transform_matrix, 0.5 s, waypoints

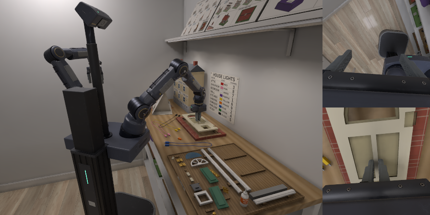R 454 -493 944, 0 1 -100, 57 -82 -1, 10. L 322 311 1231, 0 0 -100, 0 -100 0, 110. Base. Camera -807 -672 1471, 89 34 -32, 34 -94 -3
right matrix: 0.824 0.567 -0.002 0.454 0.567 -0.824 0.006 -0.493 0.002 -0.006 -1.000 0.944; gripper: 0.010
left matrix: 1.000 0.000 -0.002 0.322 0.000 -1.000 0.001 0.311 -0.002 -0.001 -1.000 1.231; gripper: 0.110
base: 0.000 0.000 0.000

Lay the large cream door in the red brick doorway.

right matrix: 0.824 0.567 -0.001 0.457 0.567 -0.824 -0.002 -0.495 -0.002 0.001 -1.000 0.919; gripper: 0.000
left matrix: 1.000 0.000 0.000 0.322 0.000 -1.000 0.001 0.311 0.000 -0.001 -1.000 1.231
